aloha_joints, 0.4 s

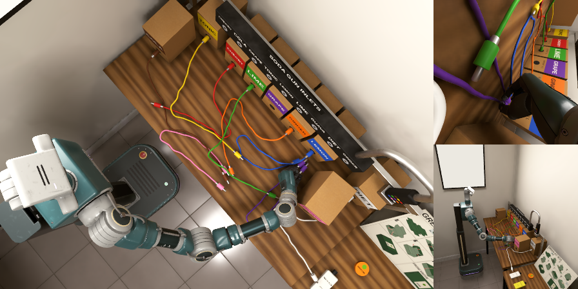R joints 28 45 -5 59 86 -59 -137, 648 -459 16, 77 -21 -60, 12 97 -19, 1, tips 15 34 124, 16 57 126, 6 44 74, -10 40 66, -22 39 59. Torso joints 730. Base. Camera 390 -240 1338, 6 6 -100, 77 -63 1
[0.487, 0.780, -0.094, 1.026, 1.508, -1.028, -2.386, 0.01, 0.015, 0.034, 0.124, 0.016, 0.057, 0.126, 0.006, 0.044, 0.074, -0.010, 0.040, 0.066, -0.022, 0.039, 0.059, 0.730, 0.000, 0.000, 0.000]

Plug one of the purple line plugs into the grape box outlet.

[0.328, 0.834, -0.005, 1.153, 1.582, -1.049, -2.343, 0.00, 0.015, 0.042, 0.125, 0.017, 0.048, 0.124, 0.006, 0.044, 0.074, -0.010, 0.040, 0.066, -0.021, 0.039, 0.059, 0.730, 0.000, 0.000, 0.000]
